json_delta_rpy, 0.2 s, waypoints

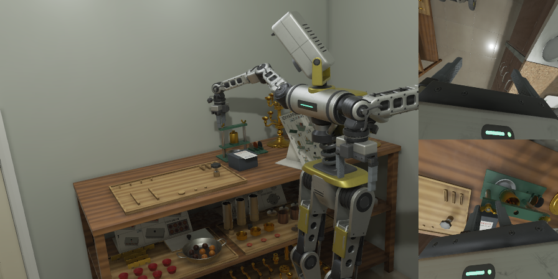R 136 -734 204, 0 0 -100, -88 -48 0, 32. L 286 443 298, 0 0 -100, 0 100 0, 110. Base. Camera 1091 1278 774, -38 -88 -28, -90 42 -9

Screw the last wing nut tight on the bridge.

{"right": {"position": {"x": 0.4, "y": -0.1, "z": 0.3}, "rotation": {"roll": 0.1, "pitch": 0.0, "yaw": -52.5}, "grip": 0.09}, "left": {"position": {"x": -1.1, "y": -0.5, "z": 1.1}}, "base": {"forward": 0.5, "left": 0.0, "turn_left": 0.0}}
